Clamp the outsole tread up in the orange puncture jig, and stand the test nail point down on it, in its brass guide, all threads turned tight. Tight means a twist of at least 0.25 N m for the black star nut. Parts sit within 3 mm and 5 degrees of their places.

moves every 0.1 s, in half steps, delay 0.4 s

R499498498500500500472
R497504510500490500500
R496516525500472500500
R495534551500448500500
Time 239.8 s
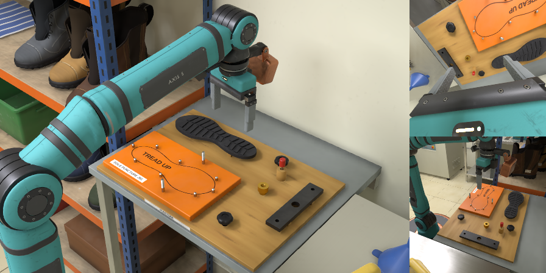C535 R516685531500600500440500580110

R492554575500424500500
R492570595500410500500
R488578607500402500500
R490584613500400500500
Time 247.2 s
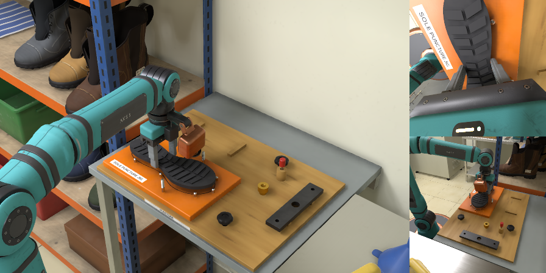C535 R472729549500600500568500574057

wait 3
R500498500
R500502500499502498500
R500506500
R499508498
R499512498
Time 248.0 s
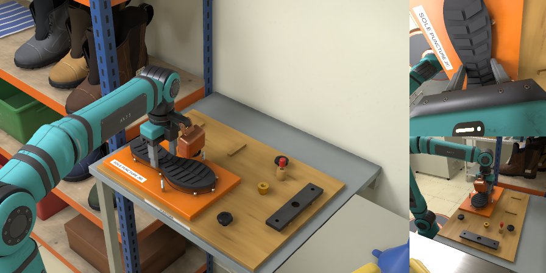C535 R472729549500600500568500573057

R499514498
R499514498
R499510498
R499506498
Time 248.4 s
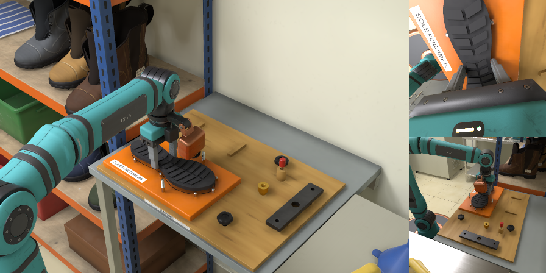C535 R473731549500600500569500572057

hold
hold
R499500498500500500514
hold
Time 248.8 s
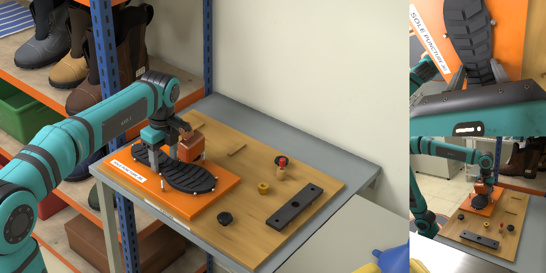C535 R473733549500600500569500572057

hold
hold
R499494498
R499478498
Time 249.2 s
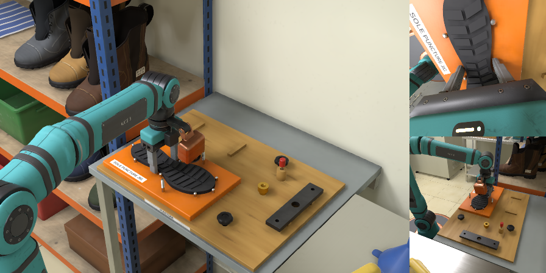C535 R473734549500600500569500572071

R502456496
R522432486
R547418473500498500495
R579424458500486500500
R602440447500470500500
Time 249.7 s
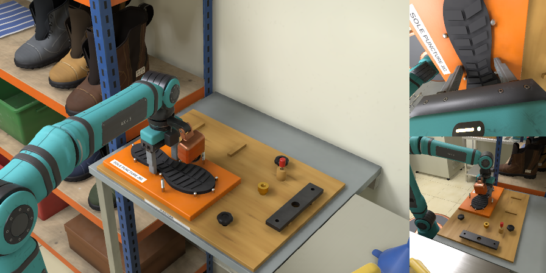C535 R473733549500600500569500572071

R619462437500452500500
R627476434500436500500
R630488431499426498500
R633496432499422498500
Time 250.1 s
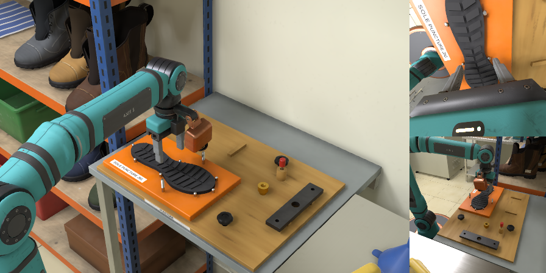C535 R479722546500600500568500574066

R633504432499422498500
R633508432499422498500
R630516431499422498500
R630520431500420497500
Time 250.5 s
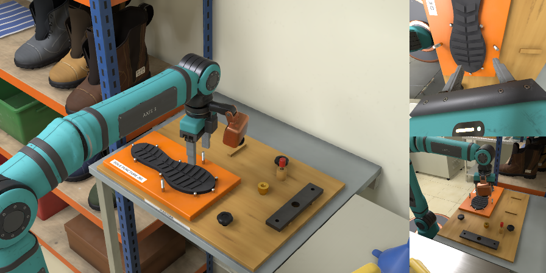C535 R499717536499600500542500591066

R630524431500420497500
R630530434500420500500
R625536437499422498500
R616542442499424498500
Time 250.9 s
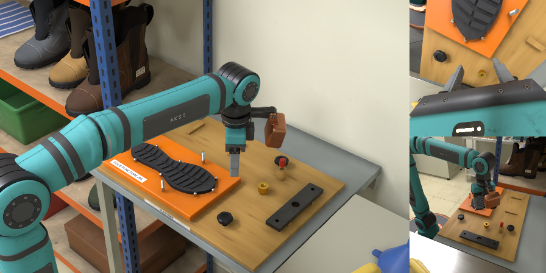C535 R520718526499600500499500600066

R589544453499432498500
R562540466500444500500
R533526481500464500500
hold
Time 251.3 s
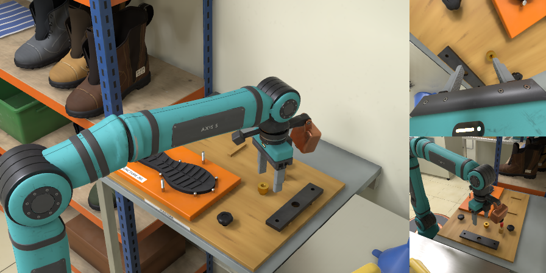C535 R542722515499600500455500590066

R503504498
hold
hold
hold
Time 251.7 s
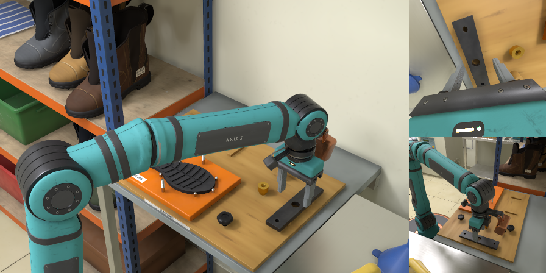C535 R554729509499600500428499570066

hold
hold
R496496501
hold
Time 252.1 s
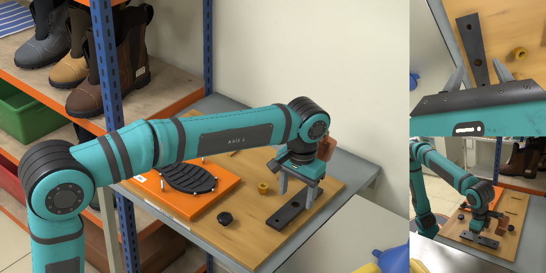C535 R555730508499600500427500568066

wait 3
R500510500
R500520500
R500528500
R497528500
R497524500
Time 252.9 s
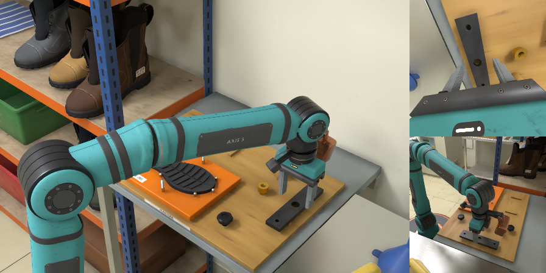C535 R554730509499600500427500568066

R497516500
hold
hold
hold
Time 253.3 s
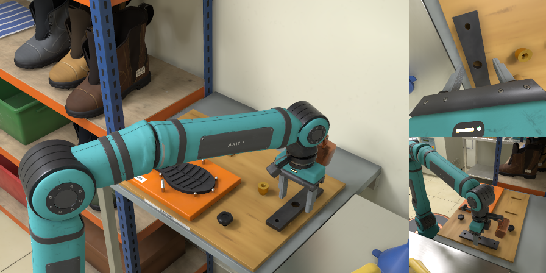C535 R555734509499600500427500568066

hold
R497498500502500499460
R499498498502500499460
R499498498500502500460
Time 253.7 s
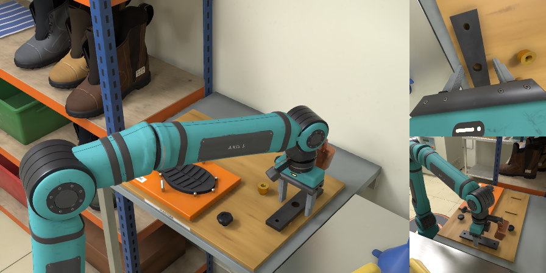C535 R555736509499600500427500568066

R499498498500502500460
R497498500499500498490
R497498500500500500490
R497488500500500500490
R497470500
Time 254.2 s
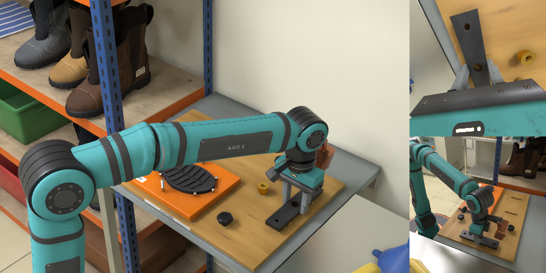C535 R555736509500600500427500568041

R485446506
R463422514
R435410527
R410414535
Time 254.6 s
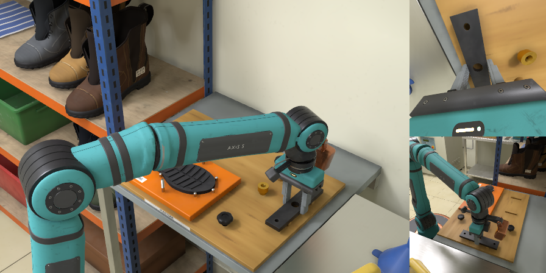C535 R555736509500600500427500568041

R391428544
R380444549
R372458552
R371468553
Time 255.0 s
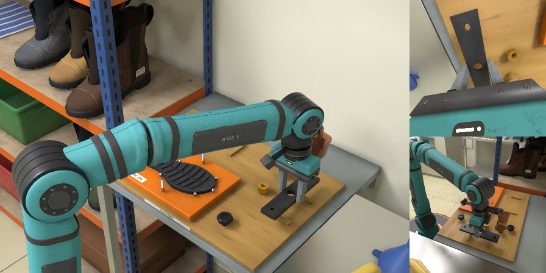C535 R550726510500600500427500568041

R368476553
R366484554
R366494554
R365502552
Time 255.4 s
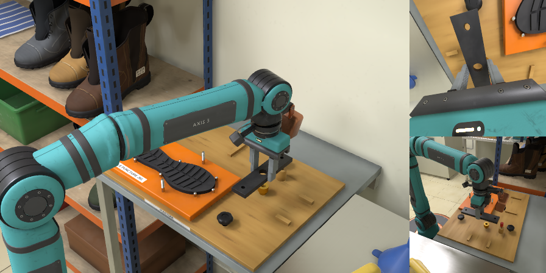C535 R532716518500600500427500568041

R371512550
R377526549
R399536541
R427544528
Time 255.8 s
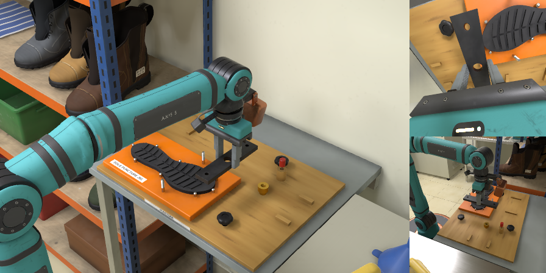C535 R511714527500600500427500568041

R457538516
R479524508
hold
R497500500
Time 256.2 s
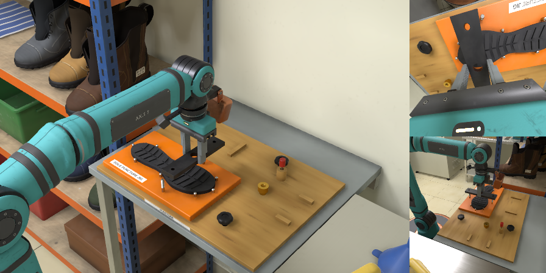C535 R491717535500600500427501568041

hold
hold
hold
hold
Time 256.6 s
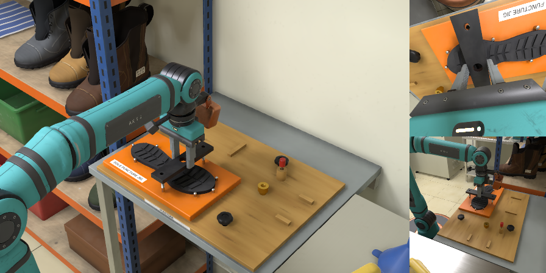C535 R486722537500600500427500568041

R500498497
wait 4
R499498498
R499502498
R499508498
R499514498
R499520498
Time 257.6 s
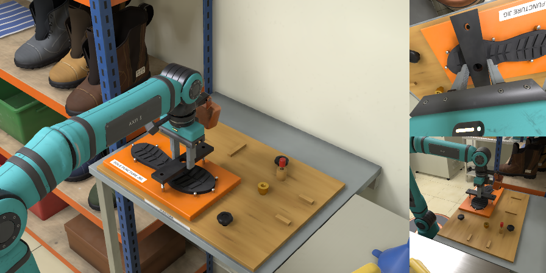C535 R486723537500600500427500568041

R498524497
R499526498
R499522498
R499518498
